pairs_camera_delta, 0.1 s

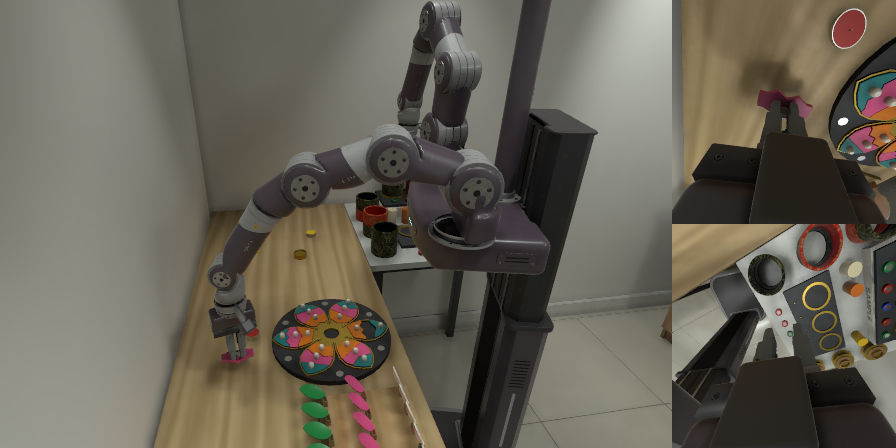R 230 -182 1414, 0 90 44, 10 -44 89, 26. L -233 299 994, 0 90 44, 91 -18 37, 12. Base. Camera 1574, 0 -89 -45

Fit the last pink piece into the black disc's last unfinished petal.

R: position x=+0 y=+0 z=+0 | L: position x=+54 y=-16 z=+16 rotation rx=-0.1 ry=-11.8 rz=-6.5 grip=-4 | base forward=+0 left=+0 turn_left=+0.0
